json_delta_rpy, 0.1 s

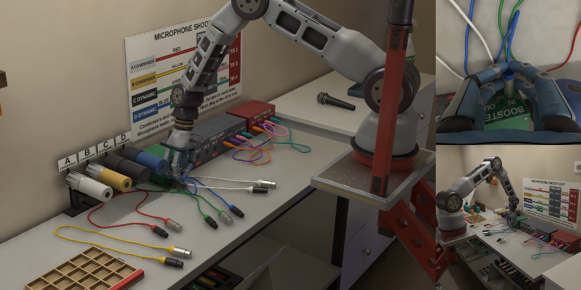R 771 185 49, -2 24 -97, 1 97 24, 1, tips 19 -8 147, 18 9 146, -18 15 146, -18 -15 146. Base. Camera -308 1360 866, 56 -72 -41, -79 -62 0

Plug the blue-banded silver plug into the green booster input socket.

{"arm": {"position": {"x": 1.2, "y": 0.2, "z": 0.3}, "grip": 0.00}}
